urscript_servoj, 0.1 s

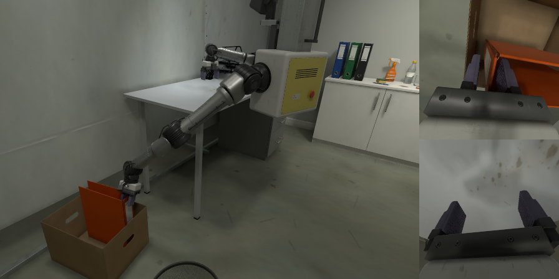R joints 91 7 -78 68 -94 102 -119, 597 16 840, 0 0 -100, 0 -100 0, 94. L joints 18 51 -47 37 55 -53 113, 298 706 323, -20 31 -93, 84 54 0, 31. Torso joints 81. Camera -725 983 1120, 73 -55 -40, -58 -81 5
servoj([1.5836, 0.1183, -1.3599, 1.1907, -1.6384, 1.7727, -2.0744]) # right
rq_move(0) # right
servoj([0.3112, 0.8972, -0.8155, 0.6474, 0.9649, -0.9204, 1.9642]) # left
rq_move(170) # left
set_torso([0.081])

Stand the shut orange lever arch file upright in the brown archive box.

servoj([1.5835, 0.1166, -1.3597, 1.1899, -1.6384, 1.7722, -2.0733]) # right
servoj([0.2499, 1.0025, -0.7986, 0.8444, 0.9689, -0.9854, 2.0528]) # left
rq_move(145) # left
